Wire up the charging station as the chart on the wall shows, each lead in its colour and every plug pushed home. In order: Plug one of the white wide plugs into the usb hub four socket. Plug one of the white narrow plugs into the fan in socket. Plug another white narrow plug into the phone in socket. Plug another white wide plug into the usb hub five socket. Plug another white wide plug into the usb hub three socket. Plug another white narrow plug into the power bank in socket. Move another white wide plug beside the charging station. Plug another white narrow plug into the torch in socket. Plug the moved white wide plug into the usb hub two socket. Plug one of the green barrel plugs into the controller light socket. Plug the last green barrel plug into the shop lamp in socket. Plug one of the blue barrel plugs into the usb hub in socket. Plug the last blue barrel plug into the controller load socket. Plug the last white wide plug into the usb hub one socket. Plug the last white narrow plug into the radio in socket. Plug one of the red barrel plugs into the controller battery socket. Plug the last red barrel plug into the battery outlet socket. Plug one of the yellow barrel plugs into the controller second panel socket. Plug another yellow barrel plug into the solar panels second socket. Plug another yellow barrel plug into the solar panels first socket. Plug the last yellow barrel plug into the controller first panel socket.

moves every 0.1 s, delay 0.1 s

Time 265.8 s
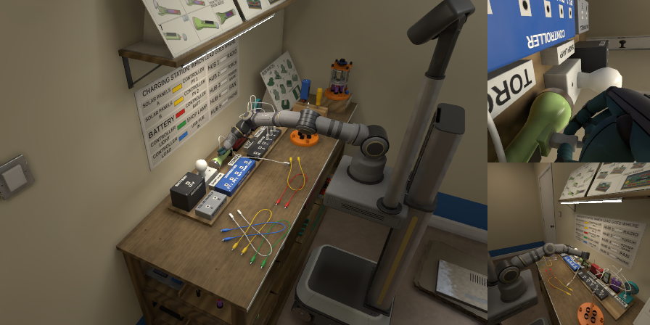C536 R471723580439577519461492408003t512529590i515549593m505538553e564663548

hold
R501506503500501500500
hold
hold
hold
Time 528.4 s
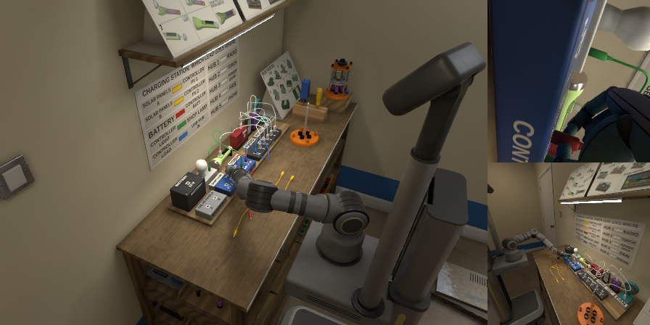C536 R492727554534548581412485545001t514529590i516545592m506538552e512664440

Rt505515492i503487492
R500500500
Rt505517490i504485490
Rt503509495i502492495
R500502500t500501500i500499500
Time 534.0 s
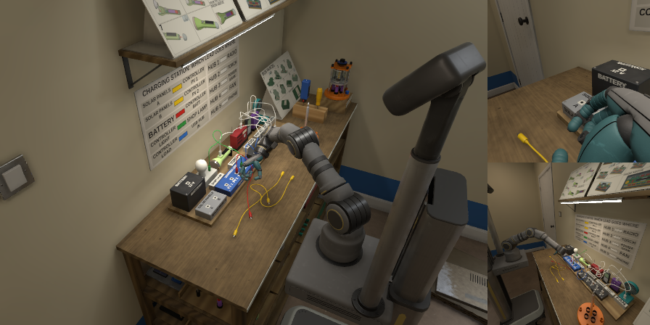C536 R506711511510563423401501488013t514521591i514557592m505536562e547645484

R498549496
R499540498
R499530499
R499518500
hold
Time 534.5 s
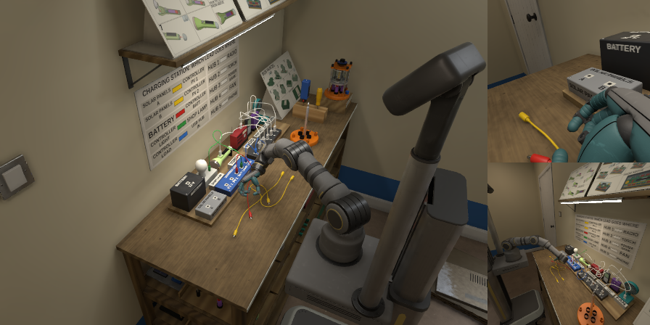C536 R506728509514557419401500483013t514521591i514557592m505536562e545662490

hold
hold
hold
R500505491500502500500
R501512480500503500500e492487493
R501520468500505500500
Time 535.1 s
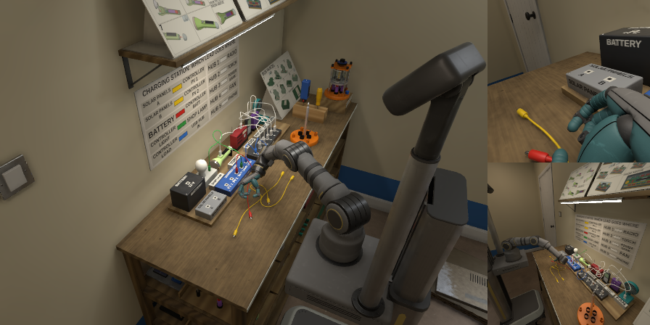C536 R506730508513558419401500484013t514521591i514557592m505536562e545663490

R501525463500505500500
R501527469500505500500
R501526479
R501521489
R500514495
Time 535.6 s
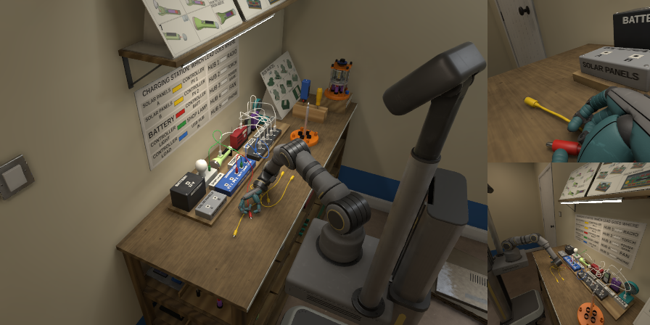C536 R506741496508557418400500491013t514521591i514557592m505536562e542659487

R501508498
R501506499
hold
Rm500501504
hold
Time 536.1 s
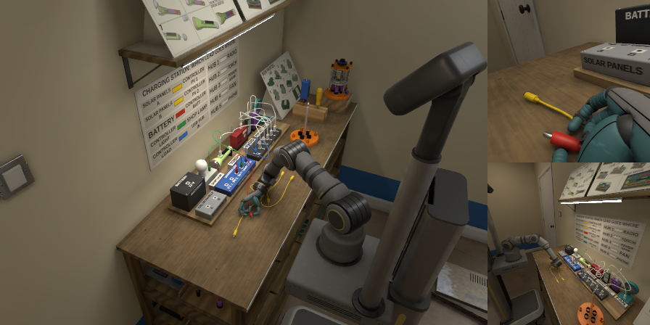C536 R506742495507558419400499490013t514521591i514557592m505536559e542660487

hold
R501505499m500501505
Rm500501505
Rt501505500i500495500m500500503
hold
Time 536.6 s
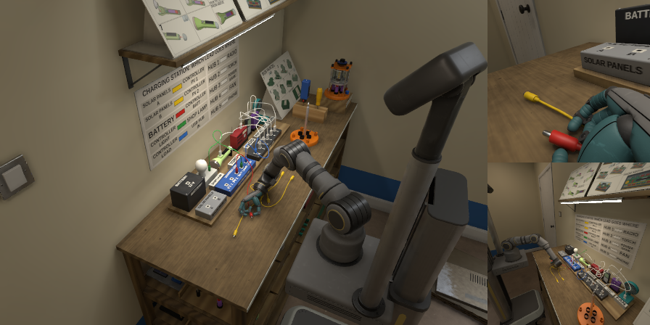C536 R506742495507559419400499490013t514521591i514557592m505536561e542660487

Ri501495500m500500502
Ri501495500
Rt500497500i501494500
Ri500495500
Ri500494499
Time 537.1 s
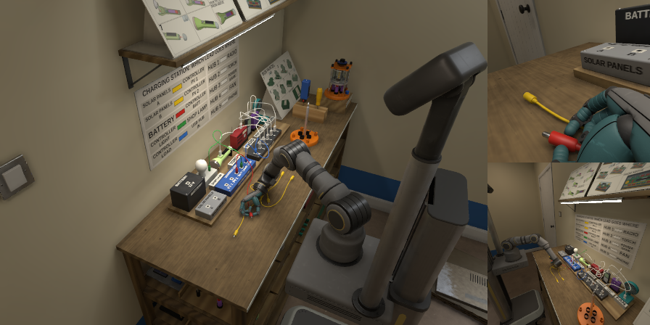C536 R506742495507559419400499490007t515524591i515550592m505536560e542660487

Rt500499499i501494499
hold
hold
Rt500504499i500498499
Rt501510497i501494496m501501499
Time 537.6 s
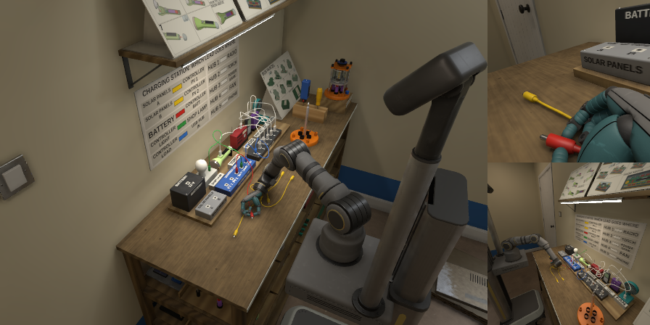C536 R506743495507558419400499490005t515522590i516544592m505536561e542660487

Rt501514495i502490493m501500497
Rt501514494i502489493
Ri502488493m500500497
hold
Rt501514494i503487492m500500497
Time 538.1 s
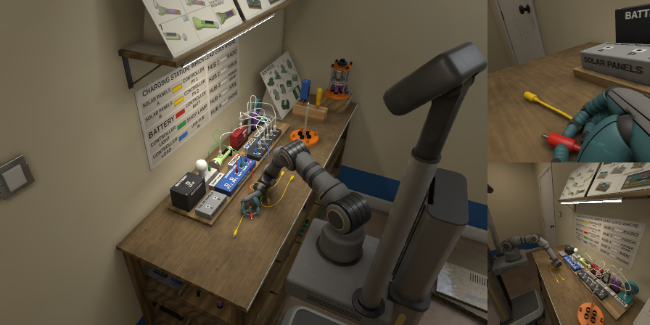C536 R506743495507558419400498490003t515525591i516544592m505537559e542660487

Rt501514493i503487491
R501503499
R502500499m501500498
R502495499
R502488499
